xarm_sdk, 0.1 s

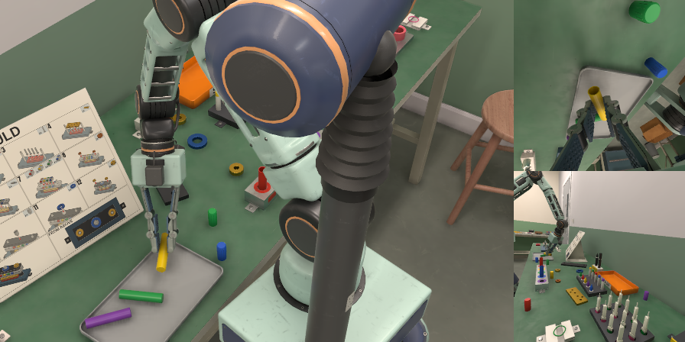R 365 62 63, -36 35 -87, -76 -65 5, 17. Base. Camera -313 525 1051, 48 -52 -70, -73 -68 1
arm.set_servo_cartesian([365.3, 62.0, 62.6, 176.6, 29.8, -51.0])
arm.set_gripper_position(107)
base.move(0.0, 0.0, 0.0)

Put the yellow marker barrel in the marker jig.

arm.set_servo_cartesian([367.2, 38.9, 78.1, 172.3, 25.9, -60.0])
arm.set_gripper_position(52)
base.move(0.0, -0.1, 0.0)
